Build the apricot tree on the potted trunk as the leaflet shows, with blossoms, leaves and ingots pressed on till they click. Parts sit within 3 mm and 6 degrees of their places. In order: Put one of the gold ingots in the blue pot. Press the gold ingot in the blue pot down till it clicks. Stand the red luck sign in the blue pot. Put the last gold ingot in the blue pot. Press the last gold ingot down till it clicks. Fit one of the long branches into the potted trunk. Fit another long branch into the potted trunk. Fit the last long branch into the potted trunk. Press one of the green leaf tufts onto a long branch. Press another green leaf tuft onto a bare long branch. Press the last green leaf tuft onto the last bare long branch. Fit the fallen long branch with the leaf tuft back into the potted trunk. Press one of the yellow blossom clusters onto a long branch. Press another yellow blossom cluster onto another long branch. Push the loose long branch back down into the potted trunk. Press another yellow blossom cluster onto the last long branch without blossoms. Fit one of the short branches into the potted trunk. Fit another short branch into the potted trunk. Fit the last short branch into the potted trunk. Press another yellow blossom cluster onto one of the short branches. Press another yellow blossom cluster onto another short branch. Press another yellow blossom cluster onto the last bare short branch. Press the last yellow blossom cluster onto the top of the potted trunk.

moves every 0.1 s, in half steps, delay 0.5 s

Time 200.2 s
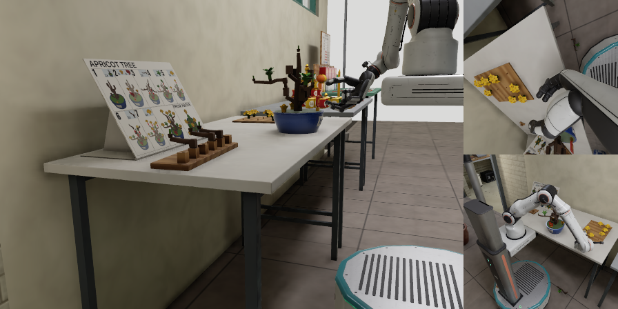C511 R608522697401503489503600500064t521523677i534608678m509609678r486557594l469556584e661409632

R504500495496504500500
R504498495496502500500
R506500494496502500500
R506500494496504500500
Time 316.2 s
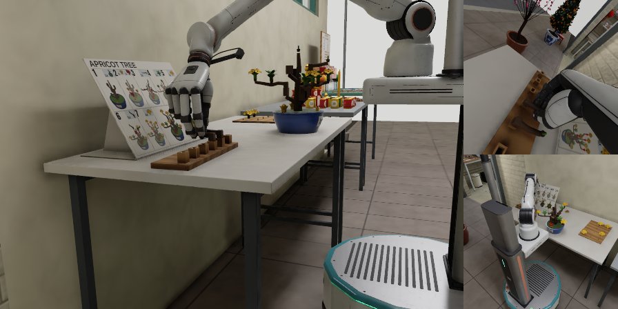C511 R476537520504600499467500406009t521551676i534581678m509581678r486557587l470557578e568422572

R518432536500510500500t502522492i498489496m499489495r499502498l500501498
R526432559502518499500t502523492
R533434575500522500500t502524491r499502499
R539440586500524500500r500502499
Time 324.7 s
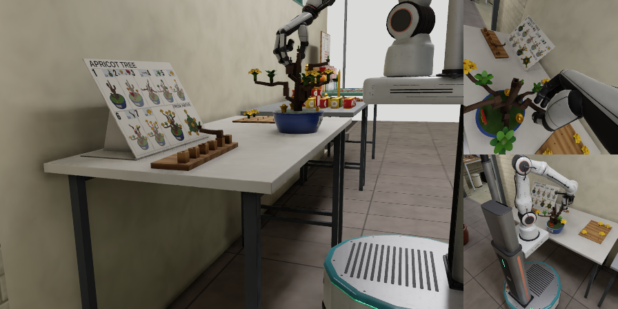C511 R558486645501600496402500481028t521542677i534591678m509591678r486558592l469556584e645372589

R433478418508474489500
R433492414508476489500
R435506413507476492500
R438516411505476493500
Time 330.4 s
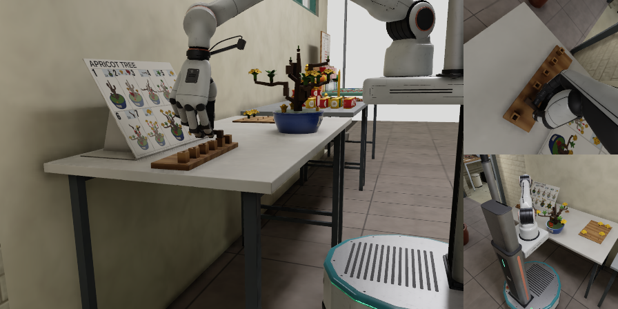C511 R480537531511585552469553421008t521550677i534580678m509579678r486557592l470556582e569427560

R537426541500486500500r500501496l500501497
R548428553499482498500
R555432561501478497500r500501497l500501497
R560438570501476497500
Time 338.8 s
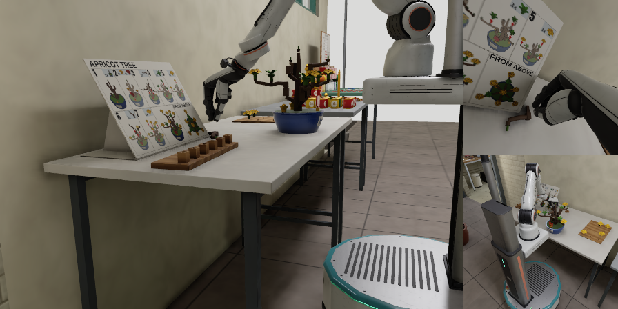C511 R482535604487598513431482570000t522559676i534573678m509573678r486559586l470557578e583399583

R503524496501500502500
R504524495
R503522496
R502514499
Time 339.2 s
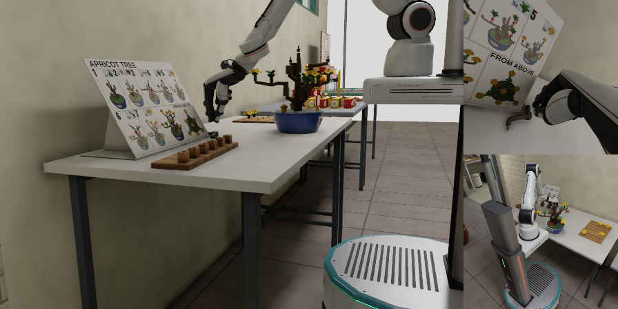C511 R482537604487598513431481570000t522559676i534573678m509573678r486559586l470557578e581400582

hold
Rt501510497i499495498m499495498
Rt502519493i497490496m499491495r499500499l500500498
Rt502523491i497489495m499489494r499501496l500501497
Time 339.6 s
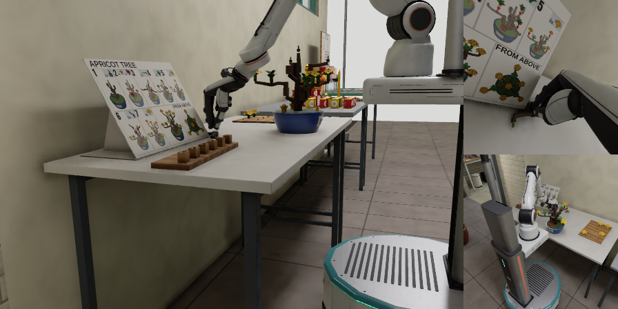C511 R482543603487598514431481569000t522559676i534573678m509573678r486559586l470557578e578404582

R503500501t502519493i497491496m500491495l501501497
Rt501510496i499495498m500495498r500501496l501501497
R503500501t500502499i500499500m499499500r500501496l500501497
Rt500499500i501500500m499501500l500501497
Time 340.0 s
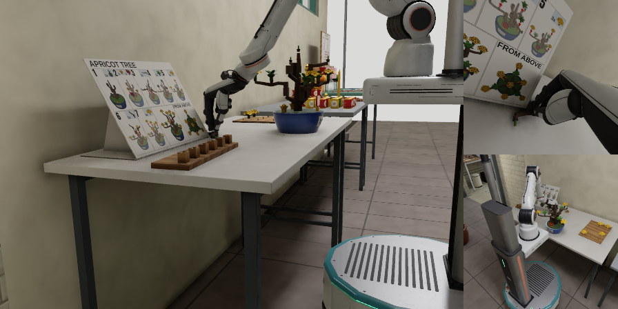C511 R482544603486598514431481569000t522561676i534573678m508572677r486559586l470557578e578404581

Rt500499500r500501500l500500501
R503502501t500503498i499498499m500499499r500499504l501499503
Rt501512495i498493497m499494497
Rt502520492i497489496m499490495r500500501l501500501
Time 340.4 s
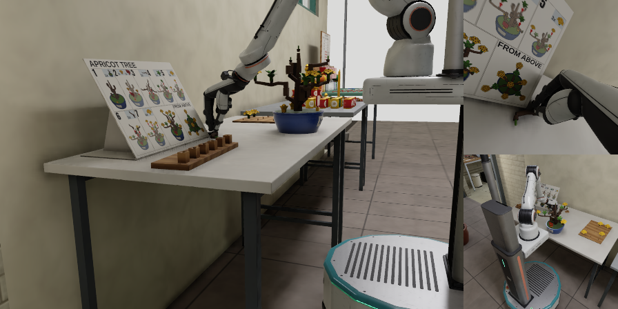C511 R482544603486598514431481569000t522561675i534573678m509572678r486560581l469558574e578404581

Rt502520492r500501498l500501498
Rt502512495i498494497m500495497r500501496l500501497
Rt500504498i499498499m500499499l500501497
R508500498500506500500t500496500i500501500m500502501r500501497l500501497
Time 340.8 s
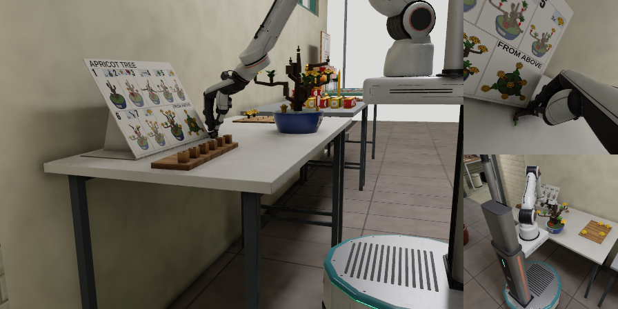C511 R482544603486598514431481569000t522561675i534573678m508573677r486559583l469558575e578404581

R515500494500512500500r500501500l501500500
R517500490500516500500t500499500i500499500m500500501r500500503l501499503
R518500492500516500500t501511497i499494498m500493498r500499505l501498504
R519502489500514500500t502521493i497489496m500488495r500499502l501499502
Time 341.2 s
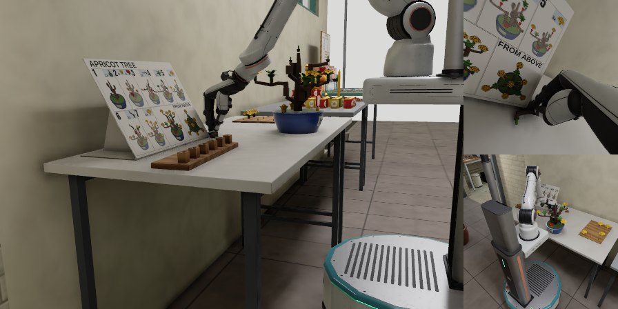C511 R482544603486598514431481569000t521562674i534573678m507572677r486560580l469559573e578404581

R520502491500516500500i497489495r499501499l500500499
R520502491501516497500r499501497l500501498
R519502489501514497500t502518493i496488495m500489494
R519502489499514498500r500501498
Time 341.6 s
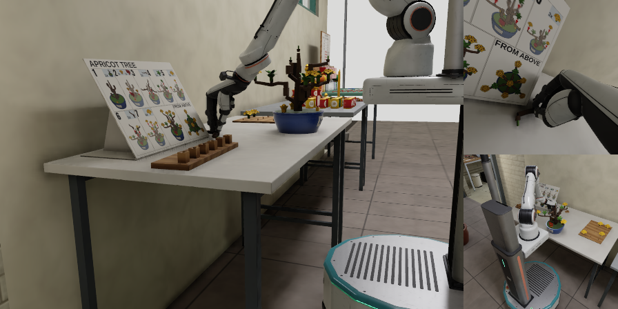C511 R485544601487598515438480576000t522561674i535574678m507572677r486560582l469558574e578405579

R520502491500516500500l501501499
R517502490500516500500t502518493m499488494
R517502490499514498500i496487495
R513502495499510498500
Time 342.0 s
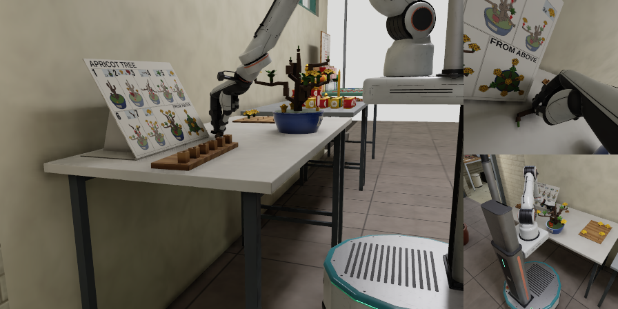C511 R488544599489598517447480583000t522564674i535575678m508571677r486560581l469559573e578406576

hold
hold
R504490500m500489494
R504478500499498498500t501508496i497494497m500496496r500499502l501499502
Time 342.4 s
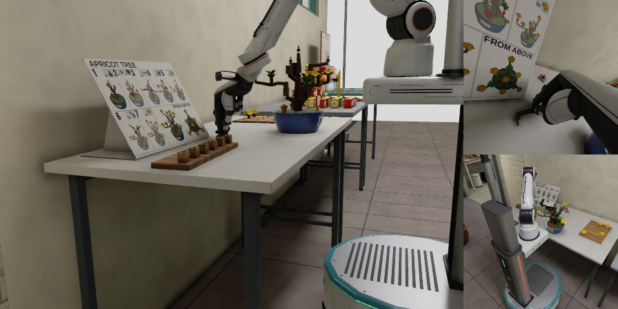C511 R491544597491598517457481588000t522564674i535575678m508571678r486561580l469560572e578406573

R500470500499490498500t500490500i500510500m501512500r500498506l502496504
R499470498499482498500t499475503i501521502m501518501r500498508l501497510
R500474496496474497500t499474503i501515501m501515500r500498506l500498506
R499480494494466494500t499482502i499512500m501515501r500500503l500499504
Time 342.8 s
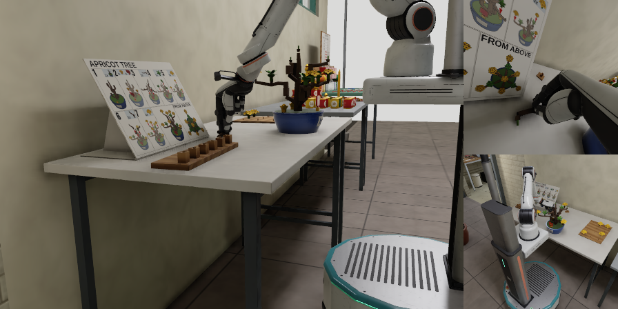C511 R492544597492598517459481589000t522564674i535574678m507571678r486561580l469560572e578406573

R496488493494462494500r500500503l500500503
R495494491495462496500r500500503
R496498489495464496500r500500503l500500503
R494498490496464493500r500499502
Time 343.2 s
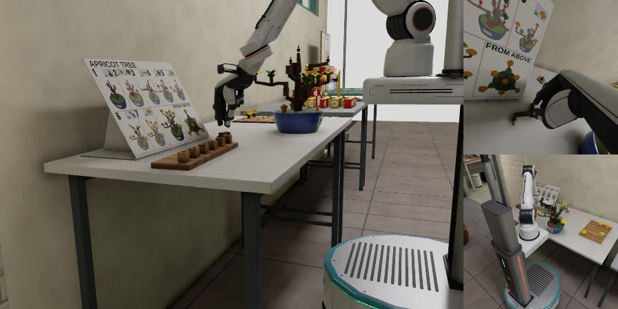C511 R492538596491598515447483583024t521544676i535591679m508587678r486559588l470556581e583400575

R494500490496464493500r500499502l501500501
R495502491497466495500r500499502
R498500492496472497500
R498498497497482499500
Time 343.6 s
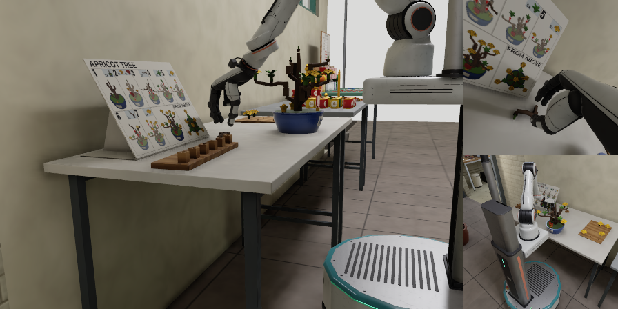C511 R490537593493599510423489563037t521537677i534595678m509596678r486559591l469556584e586396579

hold
hold
hold
R501520502497508499500t500505500i500494500m500494500
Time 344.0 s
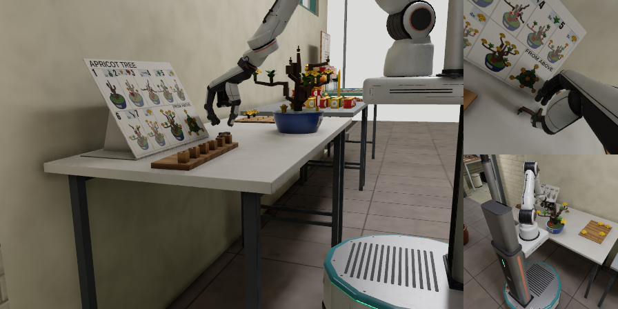C511 R489538591496600507411493544037t521537677i534595678m509596678r486557593l470556585e587395583

R499540503496514500500
R499544503496512500500t500505500
R499530503498508501500t500503499i500497499m500498499
R501518502t501509498i500496498m500496498r500500497l500500497
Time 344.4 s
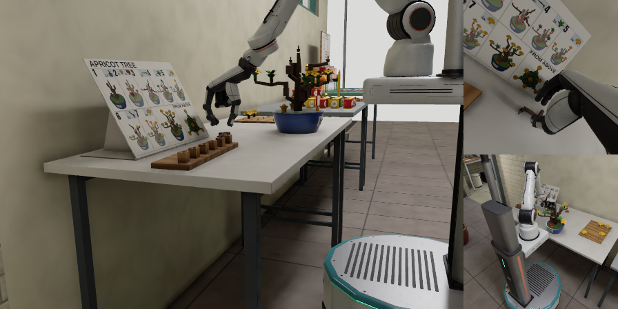C511 R489537591495600507409493541037t521537677i534595678m509596678r486557594l470556585e588394583

R503510501t500501500i500501500m500499500r499500500l500499500
R503504501i500502501m500501501r500500501l500500501
Rt499496501m500502501r500500502
hold
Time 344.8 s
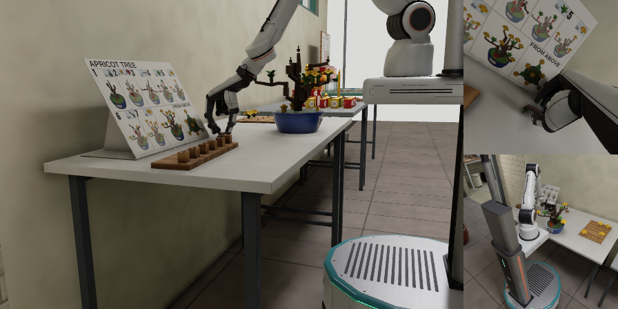C511 R488546591496600504413495549025t521543676i534589678m509590678r486557594l470556585e582400582

Rt500497501
hold
R503500501t500497501
R503502501
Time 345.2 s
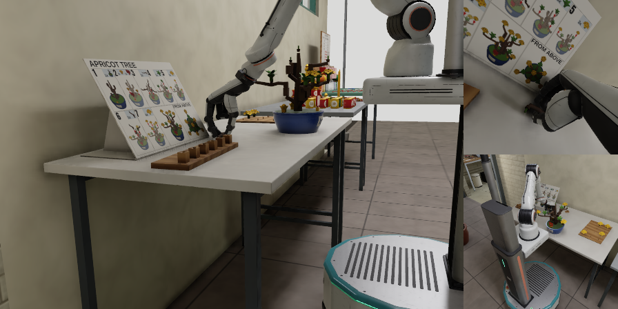C511 R488548591496600504413494549024t521545676i534590678m509590678r486557594l470556585e581401582

hold
Rt500497501
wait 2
Rt500504500i500494500m500495500
Rt500505500
Rt500505500i500494500m500495500
Rt500506500i500494500m500495500
Rt500506500i500494500m500495500
Rt500507500i500493500m500495500
Rt500504499i500493499m500494499
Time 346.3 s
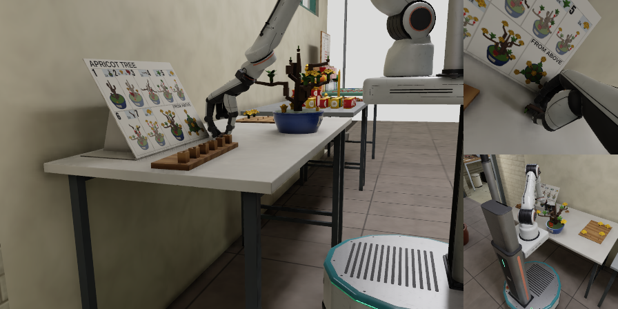C511 R488547591496600504413495549019t521546677i534585678m509586678r486557594l470556585e581401582

Rt501505498i499497499m500498499l500500499
Rt501509497i499497498m499498498r500500497l501500497
R503502501t501512496i499497498m499497498r500500496l501501496
Rr500500496l501501496
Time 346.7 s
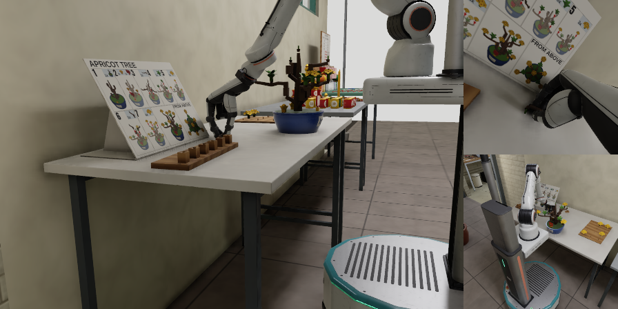C511 R488547591496600504413495549008t521550678i534578679m509580679r486557594l470556585e581401582

Ri499495498r500500496l501501496
R501502502r500500496l501501497
Rr500501496l500501497
Rr500501496l500501497
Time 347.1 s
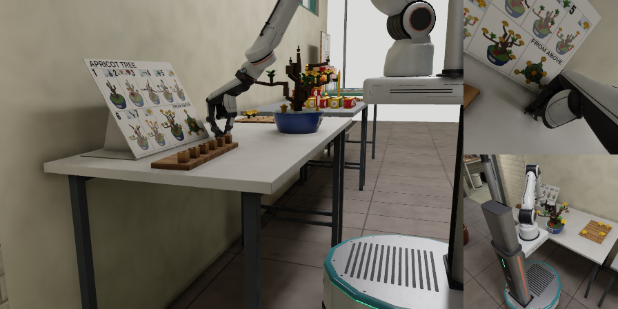C511 R488548591496600504413495549007t521551677i534578678m509580678r486557591l470556582e581401582

hold
Rr499501496l500501497
hold
Rr499501497l500501497
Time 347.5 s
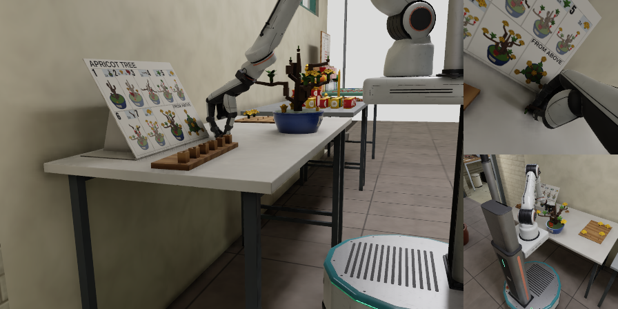C511 R488548591496600504413495549007t521551677i534578678m509580678r486557586l470557578e581401582

Rr500502498
hold
R504494503
R504478503
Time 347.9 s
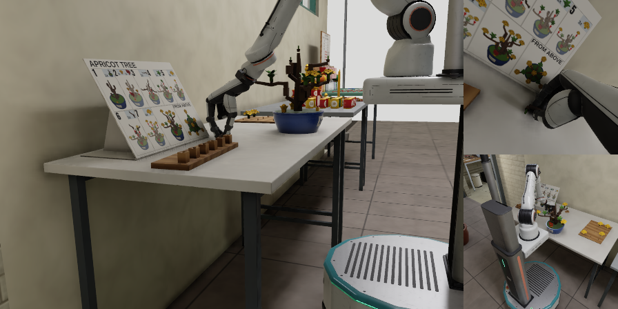C511 R488548591496600504413495549007t521551677i534578678m509580678r486559582l469559574e581401582

R502454499500500500500
R500434496497500499500
R501432486494502497500
R503438473490504494500
R505448460485506490500
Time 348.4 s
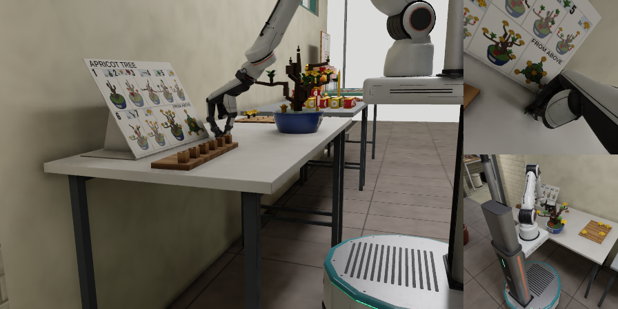C511 R489547591496600504413495549007t521551677i534578678m509580678r486560580l469559572e582400582

R505460456480506488500
R504470454477508488500
R505478456474510487500
R504484459470512487500
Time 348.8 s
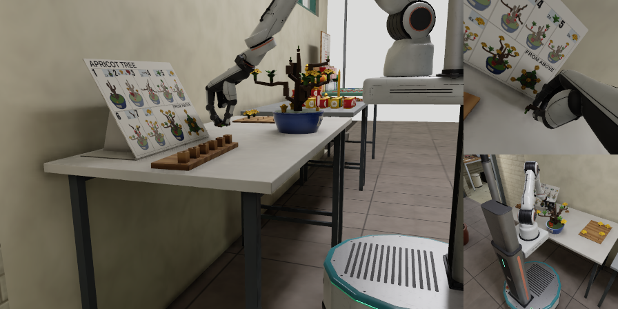C511 R489534588498600501414497551007t521551677i534578678m509580678r486560580l469559572e590393582

R501490465467514486500
R499494470466516485500
R501494477464516486500
R501496481465518487500
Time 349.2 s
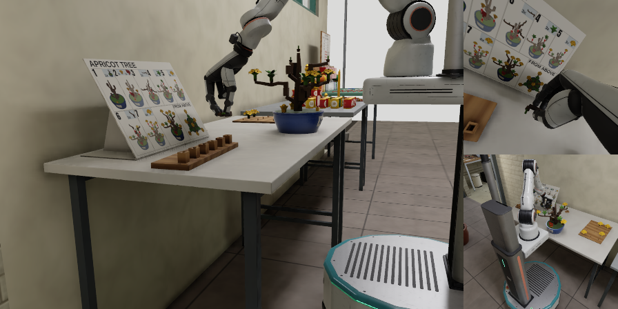C511 R490526578505599487418512555007t521551677i534578678m509580678r486560580l469559572e593390582

R498496485466518489500
R499498487466518489500
R499500489468520488500
R500500488468522488500
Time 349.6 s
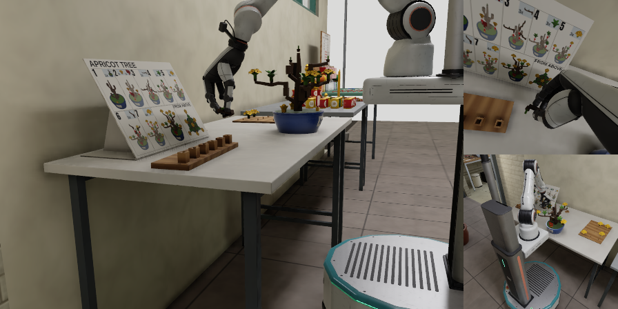C511 R490524568513591460428536559007t521551677i534578678m509580678r486560580l469559572e591392584

R500502488467522491500t502510498m500495498r499501499
R501504490469522490500
R501504490469524490500
R501506490469526490500
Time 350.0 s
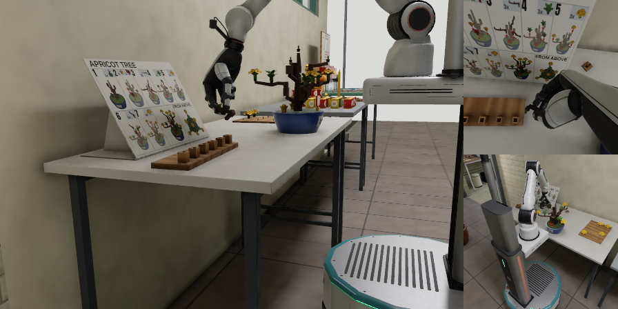C511 R490524564513579440438554557007t521551677i534578678m509580678r486560580l469559572e587394588

R503508489469526490500
R502510487470526492500
R504510486472524491500
R504510486474524490500
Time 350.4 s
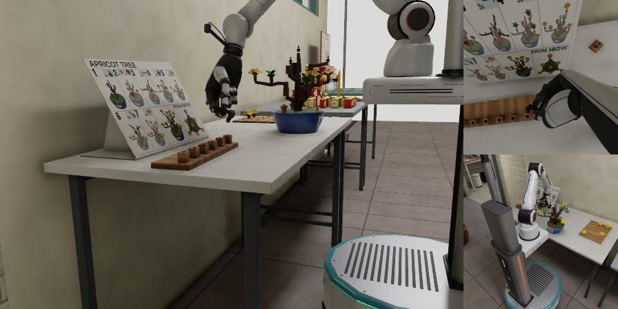C511 R489524560508562422453571552007t521551677i534578678m509580678r485561580l469559572e584397592

R506514485472526491500
R506516485472528491500
R504514486474528490500
R503514485474526490500
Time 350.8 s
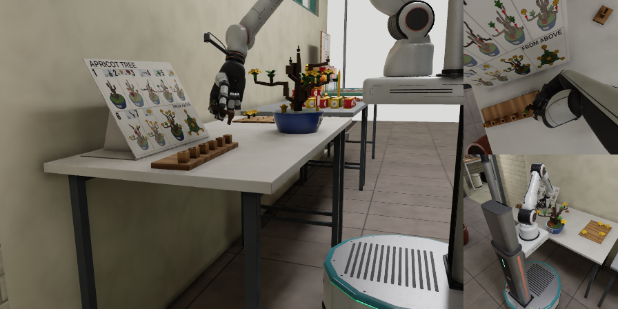C511 R489525556495543410468585542007t521551677i534578678m509580678r485561580l469559572e582400594

R505516484474526490500
R504514486478524489500
R504510491484518493500
R504504495491510496500
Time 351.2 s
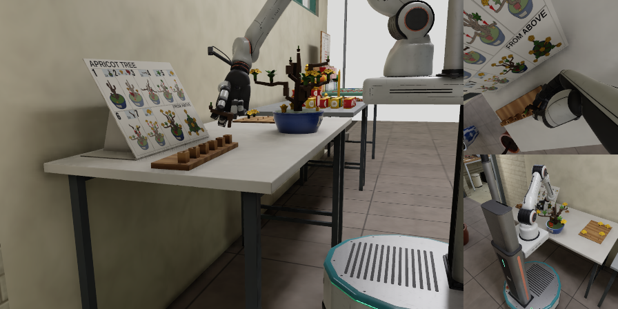C511 R488527552480525405482594528007t521551677i534578678m509580678r485561579l469559572e579404596

hold
R503500501
hold
hold
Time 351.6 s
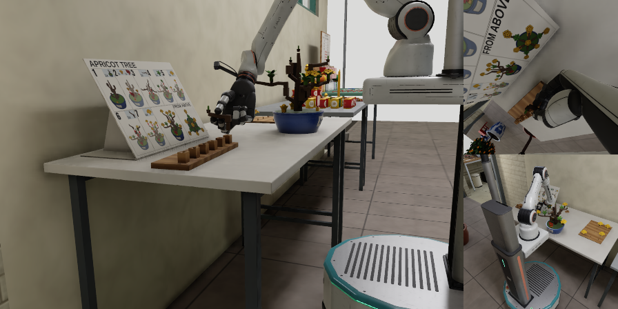C511 R488530549464510407493599513007t521551677i534578678m509580678r485561579l469559572e576407596

hold
hold
R502496499
hold
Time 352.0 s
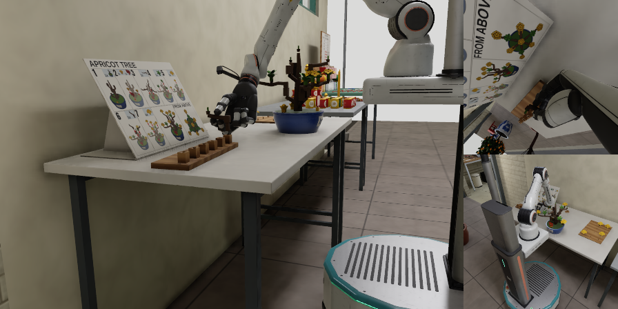C511 R488531548461508408494599511007t521551677i534578678m509580678r485561579l469559572e576407596

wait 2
R501506506497496504500
R500512509495494507500
R499516507497496506500
R501516502
R503510501
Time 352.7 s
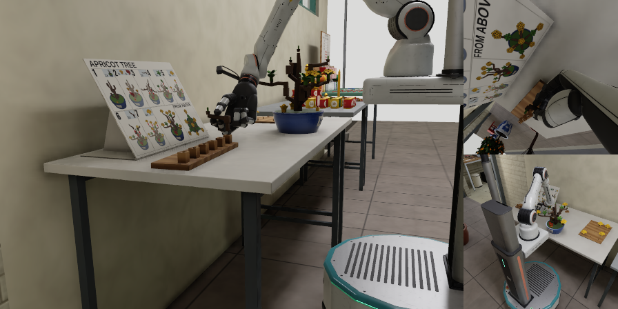C511 R488531548462508408494599511007t521551677i534578678m509580678r485561579l469559572e576407596

R503502501
hold
hold
hold
